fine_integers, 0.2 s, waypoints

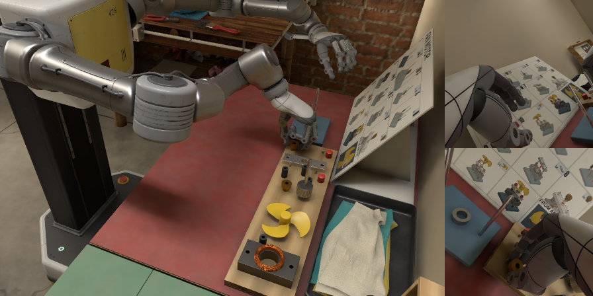R 646 45 41, 0 -9 -100, 100 7 0, 18, tips 15 32 134, 25 65 136, 7 68 135, -11 44 72. L 690 325 119, 45 -58 -69, -54 43 -72, 39, tips 14 -23 134, 25 -79 136, 7 -79 135, -11 -80 132. Base. Camera 785 -778 677, -30 72 -63, 92 39 1
64641,4516,4127,20985,22528,-931,1834,1548,3188,13411,2549,6524,13554,651,6759,13529,-1072,4354,7182,68984,32548,11916,-10896,24916,-11388,3937,1406,-2315,13416,2513,-7886,13557,675,-7858,13530,-1125,-7957,13159,0,0,0

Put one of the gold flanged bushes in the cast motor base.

64641,4519,4123,20986,22528,-932,278,1593,3249,13403,2541,6144,13542,652,6457,13480,-1072,4354,7192,68984,32546,11916,-10897,24916,-11389,3934,1442,-2338,13421,2510,-7889,13555,672,-7883,13527,-1123,-7960,13156,2,6,3
